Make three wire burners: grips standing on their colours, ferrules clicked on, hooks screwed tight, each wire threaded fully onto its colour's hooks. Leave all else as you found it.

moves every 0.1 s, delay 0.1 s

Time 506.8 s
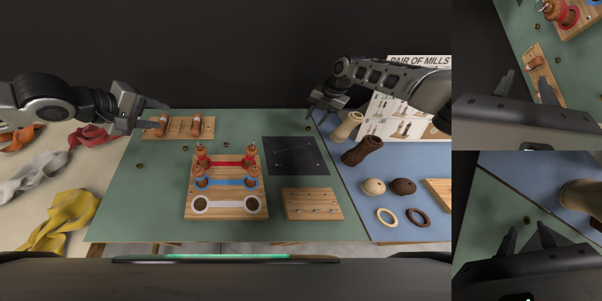C555 R589612365500600499571500429042e597539296 L451577334544572553453569445050e372528259 E500555

L474501490470465496500e502490505
L475501484471464497500e502490505
L475501480473462498500e502493504
L475502474474461500500e501494502
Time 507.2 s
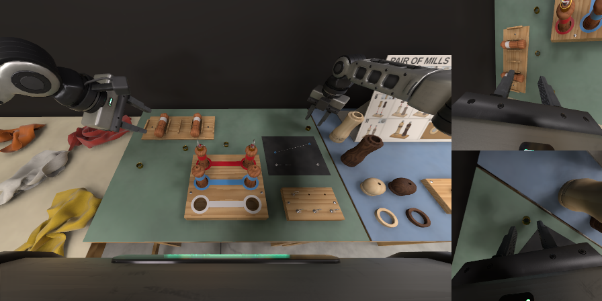C555 R589612365500600500571500429042e597539296 L440578328524590536498538407050e373525260 E500555

L475501470474461502500
L476500468476462504500
L477500467479464506500
L482500472483472506500
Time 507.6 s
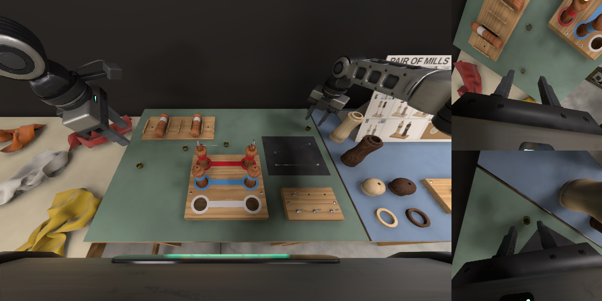C555 R589612365500600500571500429042e597539296 L431578316508599514543509410050e373523261 E500555

L487500480488481505500
L493500490494490503500
L498500497498496501500
L500500499
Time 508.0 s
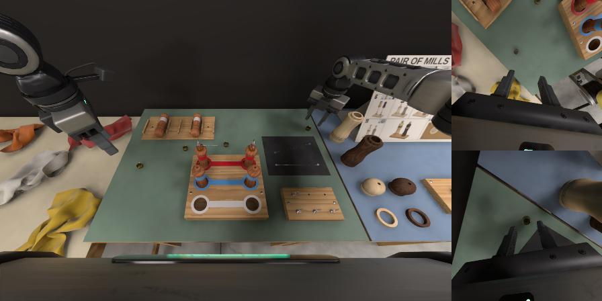C555 R589612365500600500571500429042e597539296 L426578309500600500564500423050e373523260 E500555

hold
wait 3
R500500499
hold
hold
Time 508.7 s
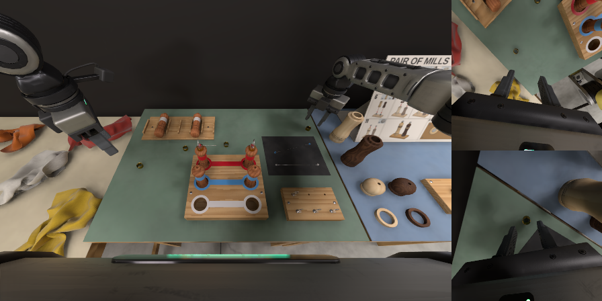C555 R589612365500600500571500429042e598539296 L426578309500600500564500423050e373523260 E500555

hold
R499507500
R499515500
R499522500
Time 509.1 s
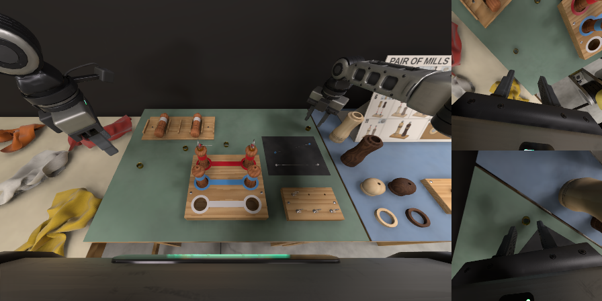C555 R589615365500600500571500429042e597541296 L426578309500600500564500423050e373523260 E500555

R500523501501501500500
R500519500
R500512500
R500505500
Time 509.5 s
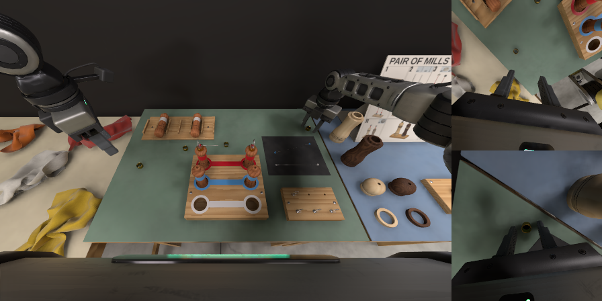C555 R589623365500600500570500429042e595545297 L426578309500600500564500423050e373523260 E500555

R500502500
hold
R500500500500500500460
R500500500500500500460
R500500500500500500460
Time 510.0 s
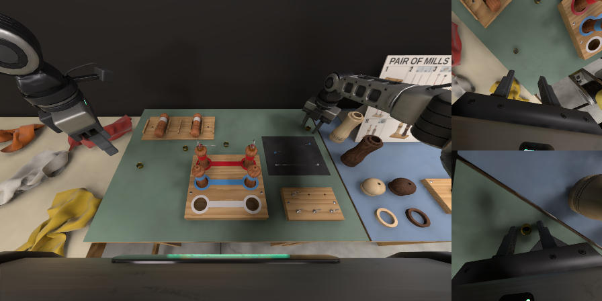C555 R589624365500600500570500429024e594545297 L426578309500600500564500423050e373523260 E500555

hold
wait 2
R499495500500499500500
R498488498500497500500e506490499
R492481492500491500500
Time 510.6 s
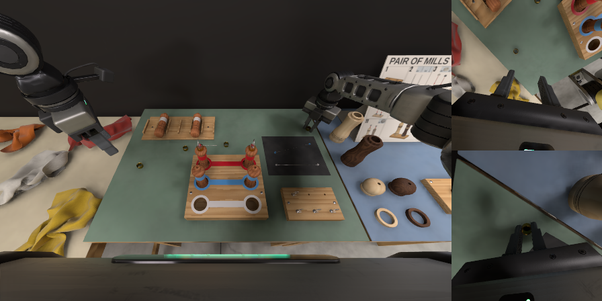C555 R588622365500600500571500430019e596544296 L426578309500600500564500423050e373523260 E500555

R484478485499484500500
R474478477499475500500 L500500500
R468480470500467500500
R464482466500464500500e517485487
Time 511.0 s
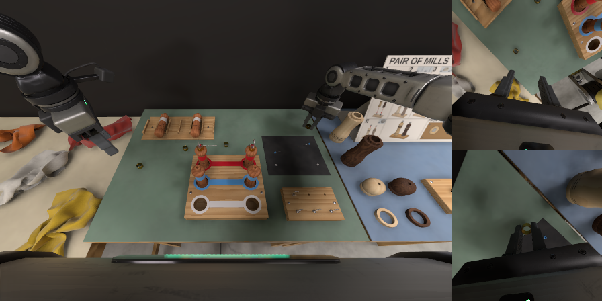C555 R580613357500600500588500453019e604537291 L426578309500600500564500423050e373523260 E500555

R462482465499463500500
R461482465499462500500
R462482465499461500500
R462482464499462500500
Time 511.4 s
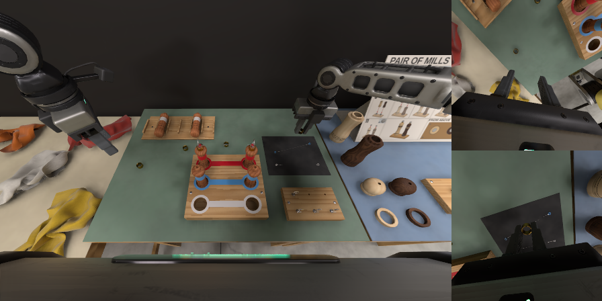C555 R564605342501600501600499507019e608532287 L426577309500600500564500423050e373523260 E500555

R462482465499462501500
R461482465499462501500e496491505
R461482465499462500500e492489508
R462482465499462500500e488490511
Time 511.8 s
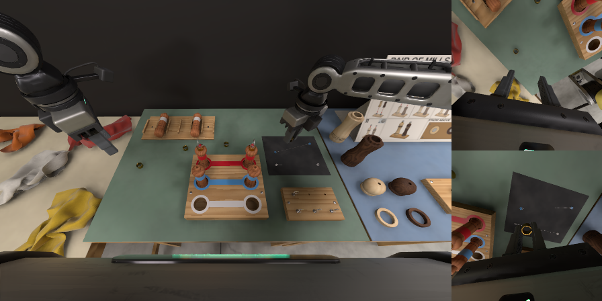C555 R548598327500600500581500559019e607529289 L426578309500600500564500423050e373523260 E500555

R462482465499462500500
R462483465500462500500
R462483466500463500500
R464483467499464500500
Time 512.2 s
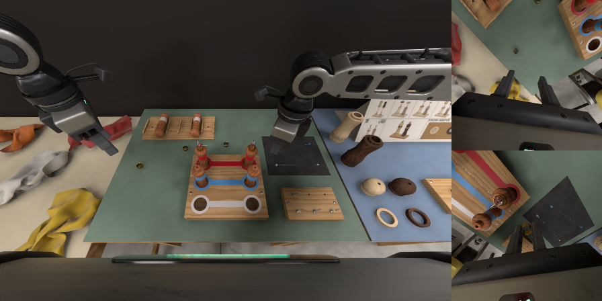C555 R531590312501600501536499593019e599525295 L426578309500600500564500423050e373523260 E500555

R467484470499467500500
R475488477499475501500e479491512
R484493485500484501500
R492497492500492500500
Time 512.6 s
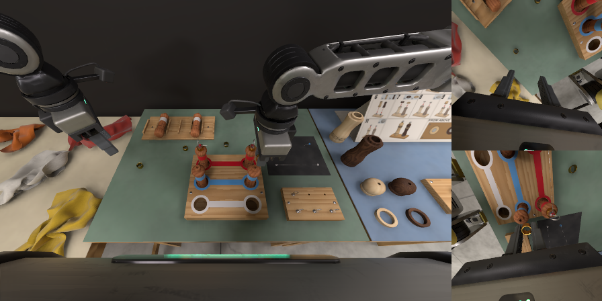C555 R519584301500600500493500600019e590522301 L426578309500600500564500423050e373523260 E500555

R497499498500498500500
hold
hold
R501500500
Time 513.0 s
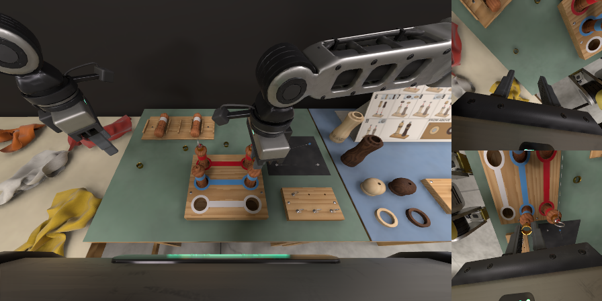C555 R518584300500600500489500599019e589522301 L426578309500600500564500423050e373523260 E500555

hold
hold
hold
R500504500
R501509500
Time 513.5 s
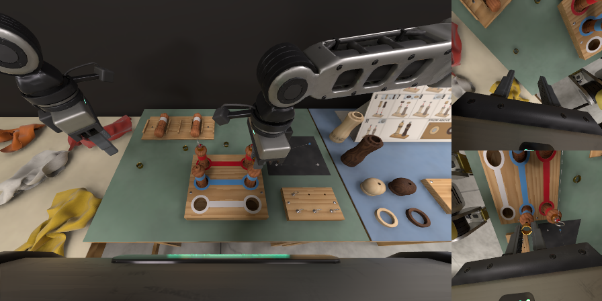C555 R518584300500600500490500599019e590522301 L426578309500600500564500423050e373523260 E500555

R502513500
R502515500
R501514500
R500511500
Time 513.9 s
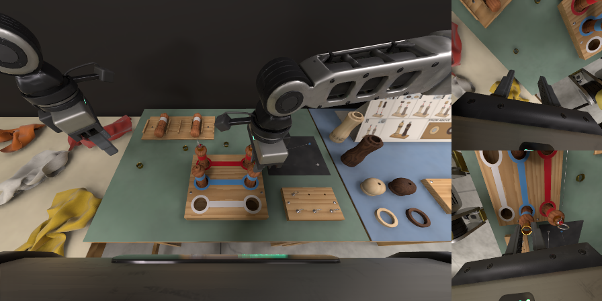C555 R519589300500600500490500599019e590525301 L426578309500600500564500423050e373523260 E500555

R500508500
R500506500
R500503500
hold
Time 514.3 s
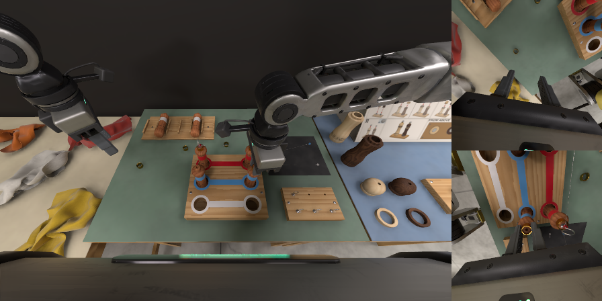C555 R519593300500600500490500599019e590527301 L426578309500600500564500423050e373523260 E500555

hold
R500501500499500500510
R500501500499500500508
hold
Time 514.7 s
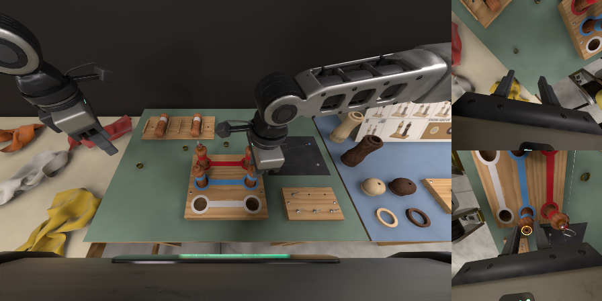C555 R519593300500600499490501599028e590527301 L426578309500600500564500423050e373523260 E500555

hold
R500495500
R500486500
R500485500
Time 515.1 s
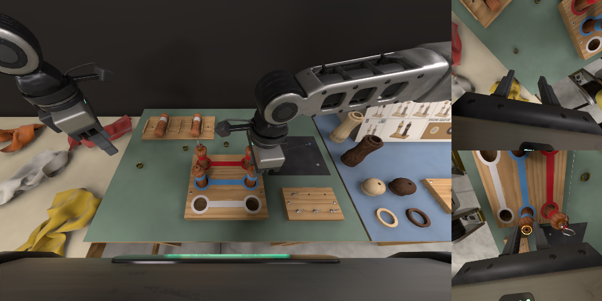C555 R519590300500600499490501599027e590526301 L426578309500600500564500423050e373523260 E500555

hold
R499500500500500500485
R500502500
R500504500
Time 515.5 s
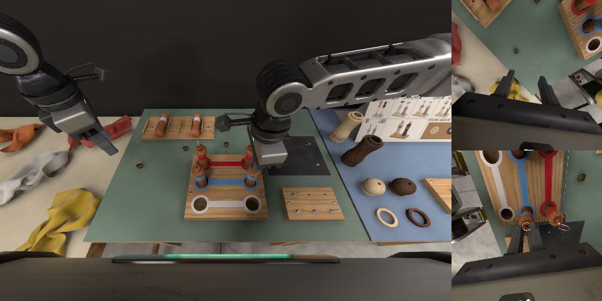C555 R518589300500600499490501599012e590525301 L426578309500600500564500423050e373523260 E500555

R500508500
R500511500
R500513500
R500515500
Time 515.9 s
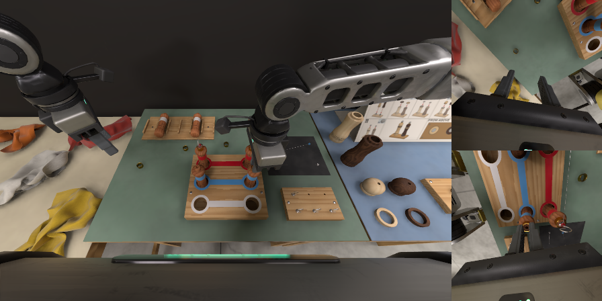C555 R518590300500600500490500599012e590526302 L426578309500600500564500423050e373523261 E500555

R500517500
R501519500
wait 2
R501508500
R501499500499500500516
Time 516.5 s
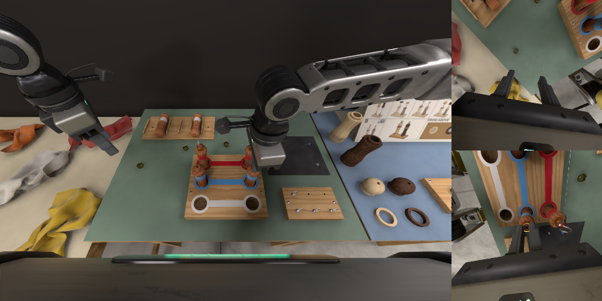C555 R518590300500600500489500599012e590526302 L426578309500600500564500423050e373523261 E500555

R500497500e499495500
hold
hold
hold
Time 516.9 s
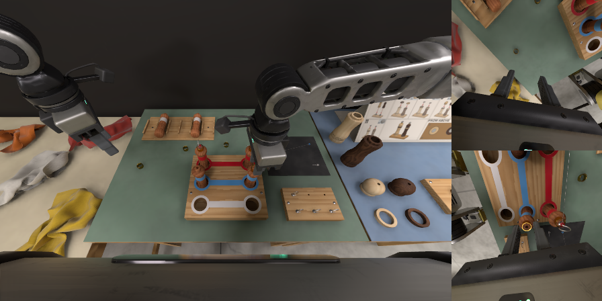C555 R518590300500600500489500599028e590526301 L426578309500600500564500423050e373523261 E500555

R500504500
R500509500
R500509500
R500505500
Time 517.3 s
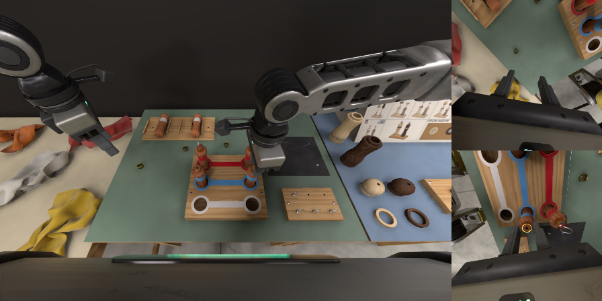C555 R518592300500600499489501599028e590527302 L426578309500600500564500423050e373523260 E500555

hold
hold
R500500500500500500472
hold
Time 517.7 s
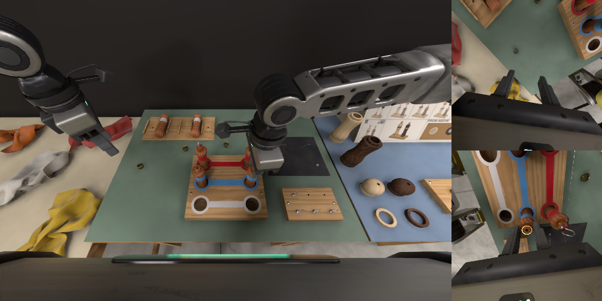C555 R518593300500600500489500599028e590528302 L426578309500600500564500423050e373523260 E500555

hold
hold
hold
R500497500
R500495500
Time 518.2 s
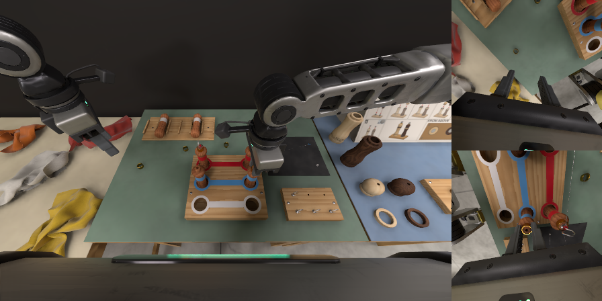C555 R518593300500600500489500599019e590527301 L426578309500600500564500423050e373523260 E500555

R500496500
hold
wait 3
R501503500
R501505501500501500500
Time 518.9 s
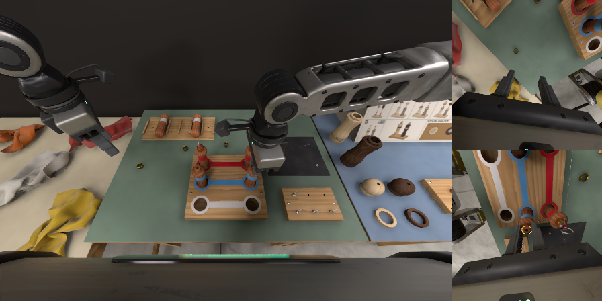C555 R518592300500600500489500599019e590527301 L426578309500600500564500423050e373523260 E500555

hold
R500501500500500500510
hold
hold
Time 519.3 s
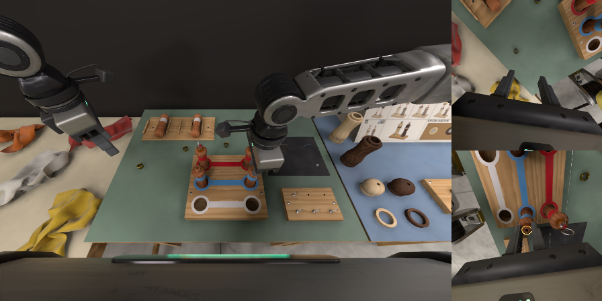C555 R519593300500600500490500599029e590528301 L426578309500600500564500423050e373523260 E500555

hold
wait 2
R500495500
R499488500501500500513
R497478505501501500500
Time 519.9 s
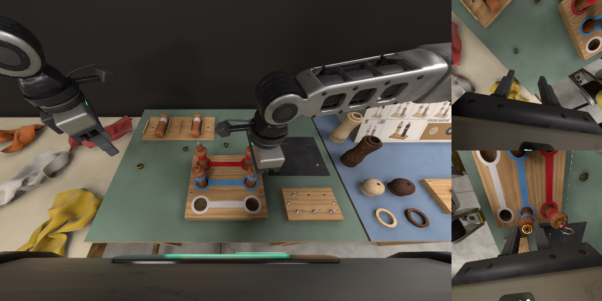C555 R518591300500600500490500599035e590526301 L426578309500600500564500423050e373523260 E500555

R494472512
R490474523500502500500
R486479533500503500500
R482488542500504500500
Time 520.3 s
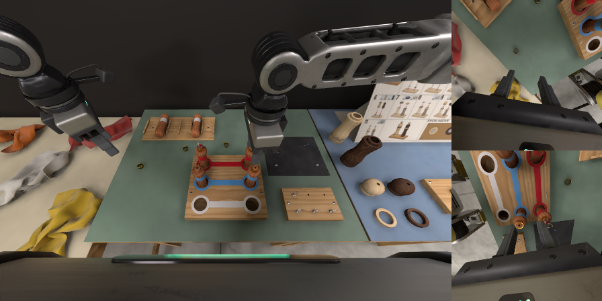C555 R514580309500600500493500600042e586521303 L426578309500600500564500423050e373523260 E500555

R480497545500505500500e477497509
R481507544500505500500
R483516542501504500500
R485527536501504500500
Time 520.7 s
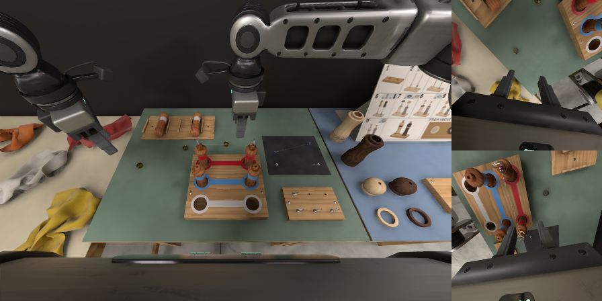C555 R507581328500600500500500600042e575521307 L426577309500600500564500423050e373523260 E500555

R487536531501503500500
R488542528500503500500
R489545525e478523504
R492545519501502500500e481523502
